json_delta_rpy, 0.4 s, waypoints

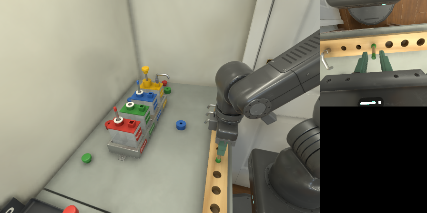R 297 17 100, -1 0 -100, -1 100 0, 28. Base. Camera 342 376 516, 29 -74 -61, -95 -32 -7

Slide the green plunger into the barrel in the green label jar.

{"arm": {"position": {"x": -0.2, "y": 0.0, "z": -6.6}, "rotation": {"roll": 0.0, "pitch": -0.1, "yaw": 0.0}, "grip": 0.00}, "base": {"forward": 0.0, "left": 0.1, "turn_left": 0.0}}
